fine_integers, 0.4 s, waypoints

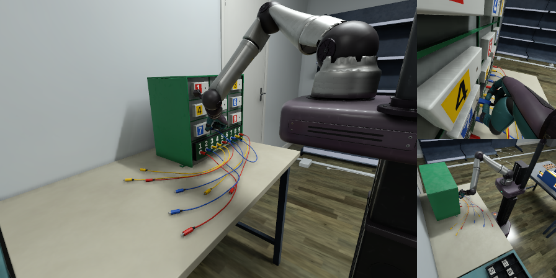R 576 -138 163, 51 -5 -86, -5 -100 3, 1, tips 18 35 106, 19 56 108, 7 45 63, -10 43 57, -22 42 51. Base. Camera -9 576 418, 61 -73 -31, -77 -63 -3
57561,-13837,16344,29866,-570,8212,117,1755,3462,10588,1867,5649,10818,652,4508,6262,-1022,4336,5654,-2167,4190,5138,0,0,0

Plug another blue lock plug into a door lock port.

58444,-13716,16472,29862,-543,8223,0,2155,5662,9188,2367,3549,9318,653,4461,6282,-1021,4336,5554,-2123,4102,5127,6,-7,3
